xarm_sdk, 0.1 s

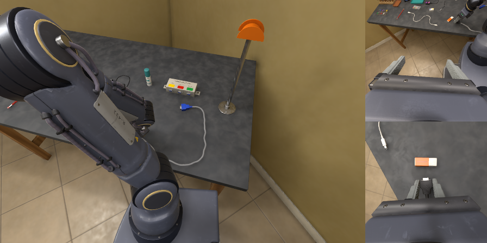R 198 -439 29, 36 -25 -90, -58 -82 0, 33. L 345 23 300, 23 -69 -68, -97 -7 -25, 110. Camera -24 -72 649, 4 -57 -82, -100 -7 0
right.set_servo_cartesian([197.7, -438.6, 28.5, -179.9, -26.2, -35.4])
right.set_gripper_position(254)
left.set_servo_cartesian([345.3, 22.9, 299.6, -160.2, -43.4, -99.7])
left.set_gripper_position(850)

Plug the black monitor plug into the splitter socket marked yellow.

right.set_servo_cartesian([189.1, -454.7, 41.1, -179.9, -26.2, -43.9])
right.set_gripper_position(1)
left.set_servo_cartesian([345.5, 23.3, 299.6, -160.1, -43.5, -99.7])
